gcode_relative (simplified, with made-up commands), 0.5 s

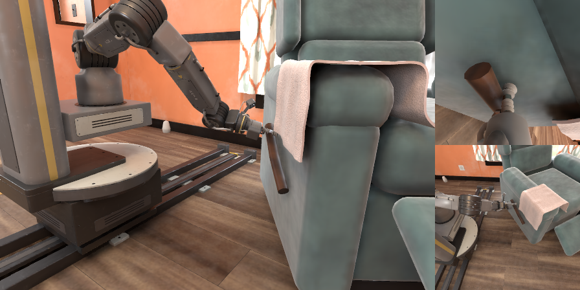R 299 -531 364, 42 -87 -26, -27 -39 88, 40. Base. Camera -470 -842 571, 79 55 -29, 57 -82 1

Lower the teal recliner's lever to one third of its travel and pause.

G91 G1 X40.8 Y26.8 Z-79.5
M100 (base) 0.2 0.0 0.0
